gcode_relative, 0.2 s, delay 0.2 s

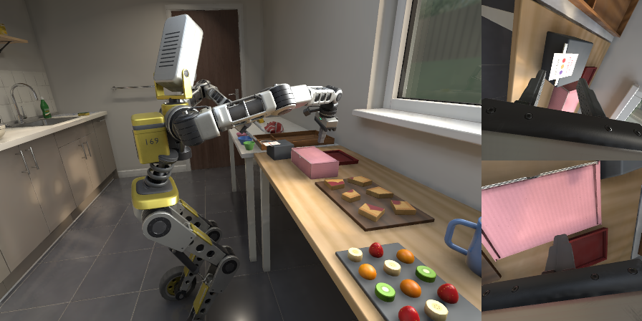R 628 -159 130, 8 30 -95, 25 92 30, 0. L 451 104 132, 70 -11 -71, 70 -12 71, 51. Base. Camera -97 -961 405, 36 87 -33, 92 -40 -5

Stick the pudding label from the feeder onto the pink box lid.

T2 G91 G1 X11.4 Y-5.5 Z-12.8 A0.0 B-0.1 C-0.8 S50.7
